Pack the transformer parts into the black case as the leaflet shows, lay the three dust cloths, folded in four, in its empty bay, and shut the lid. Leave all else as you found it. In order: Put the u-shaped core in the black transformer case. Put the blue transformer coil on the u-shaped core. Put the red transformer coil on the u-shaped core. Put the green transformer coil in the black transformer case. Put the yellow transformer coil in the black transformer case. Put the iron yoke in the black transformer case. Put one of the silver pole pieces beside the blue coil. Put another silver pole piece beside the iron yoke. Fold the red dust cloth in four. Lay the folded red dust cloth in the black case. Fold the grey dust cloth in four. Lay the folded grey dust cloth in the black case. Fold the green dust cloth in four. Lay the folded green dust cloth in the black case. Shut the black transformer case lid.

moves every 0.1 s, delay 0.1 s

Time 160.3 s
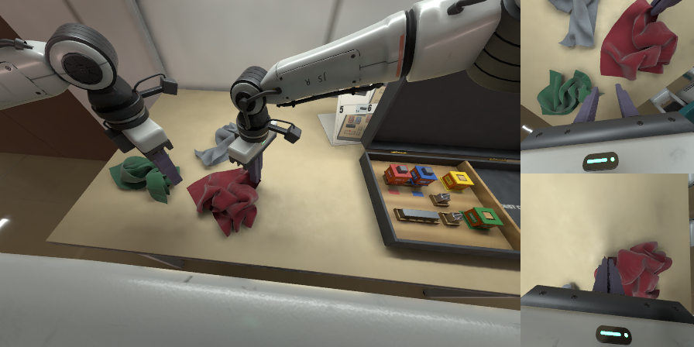C554 R497607321500600499448500415003e561509295 L443594313500600500574500432040e377531280 E506554

R510500499500495500500 L508518498500507499500
R508500499500496500500 L506513498500505499500
R504500499 L503507499
R501500499500499500500 L501502500
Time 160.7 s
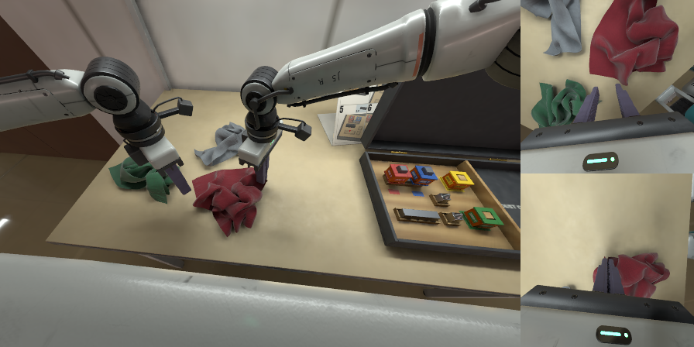C554 R501606321500600500454500411003e564509295 L446601312500600500567500425040e378532281 E506554

hold
hold
L501500504500502500500
L503501508500505500500
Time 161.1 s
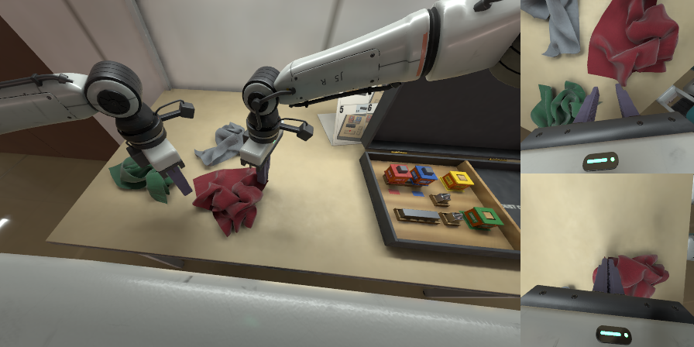C554 R501606321500600500455500411003e564509295 L447601312500600500566500425040e378532282 E506554

L505502511500507500500
L506503512500508500500
L506505512500509500500
L505507511500509500500
